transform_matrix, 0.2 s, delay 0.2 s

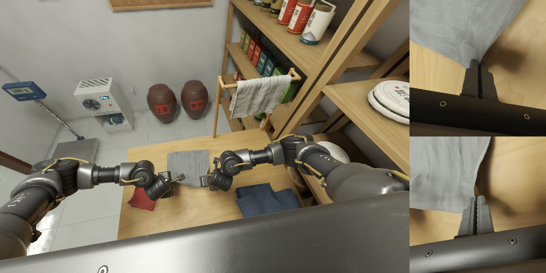R 382 -65 868, 34 17 -92, 5 -99 -16, 2. L 402 125 862, 40 -7 -92, -92 -3 -40, 2. Base. Head -9 54. Camera 122 -10 1623, 58 -9 -81, -15 -99 0
right matrix: 0.939 0.048 0.341 0.382 -0.012 -0.985 0.170 -0.065 0.345 -0.163 -0.924 0.868; gripper: 0.002
left matrix: 0.001 -0.918 0.397 0.402 -0.997 -0.030 -0.068 0.125 0.075 -0.396 -0.915 0.862; gripper: 0.002
base: 0.000 0.000 0.000
head: -0.149 0.949

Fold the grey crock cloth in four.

right matrix: 0.931 0.166 0.324 0.389 0.117 -0.979 0.166 -0.066 0.345 -0.117 -0.931 0.874; gripper: 0.003
left matrix: 0.002 -0.925 0.380 0.409 -0.998 -0.026 -0.057 0.124 0.062 -0.379 -0.923 0.865; gripper: 0.004
head: -0.151 0.949
